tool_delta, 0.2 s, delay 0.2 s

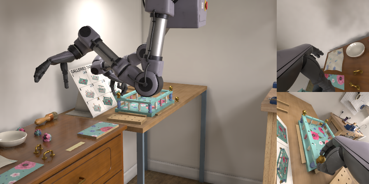R -121 492 2058, 1 100 2, 96 -1 29, 26, tips 15 25 124, 22 67 125, 5 66 126, -12 43 55, -28 40 51. L -346 288 1404, -21 93 -29, 96 26 13, 96, tips 15 12 123, 26 -105 124, 5 -106 125, -16 -106 122, -40 -102 103. Base. Camera 604, 0 23 97, 100 1 0

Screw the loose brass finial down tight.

R500499501501500409502t500500500i500500500m500503500r500496508l501498507 L500500500 B500500500
